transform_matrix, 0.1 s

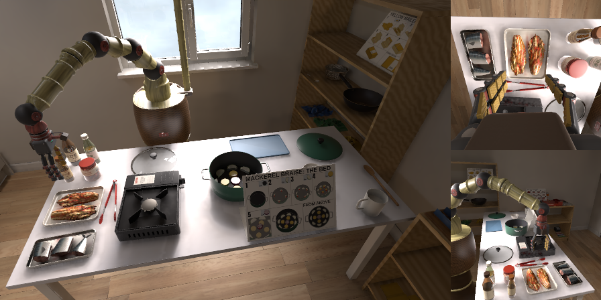R 672 -418 260, 0 -1 -100, -100 -5 0, 90. Base. Camera 1598 150 1022, -76 14 -63, 19 98 -1
matrix: 0.050 -0.999 0.004 0.672 -0.999 -0.050 -0.005 -0.418 0.006 -0.003 -1.000 0.260; gripper: 0.090
base: 0.000 0.000 0.000

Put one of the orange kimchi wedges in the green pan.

matrix: 0.051 -0.999 0.003 0.672 -0.999 -0.051 -0.006 -0.417 0.006 -0.003 -1.000 0.260
base: 0.001 -0.039 0.001
